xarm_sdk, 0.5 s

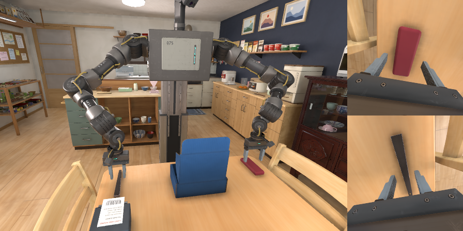R 410 -336 754, 0 1 -100, 7 -100 -1, 46. L 364 382 768, 0 0 -100, 3 -100 0, 84. Base. Camera 1139 -186 1290, -94 14 -31, 14 99 2
right.set_servo_cartesian([410.2, -335.8, 754.1, -179.6, 0.0, 3.8])
right.set_gripper_position(357)
left.set_servo_cartesian([364.4, 382.1, 767.6, -179.8, 0.2, 1.5])
left.set_gripper_position(651)
base.move(0.0, 0.0, 0.0)

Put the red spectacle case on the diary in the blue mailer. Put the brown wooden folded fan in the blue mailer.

right.set_servo_cartesian([411.3, -335.7, 725.5, -179.6, -0.1, 4.4])
left.set_servo_cartesian([363.3, 382.8, 725.5, -179.8, 0.1, 2.7])
base.move(-0.1, 0.0, 0.0)
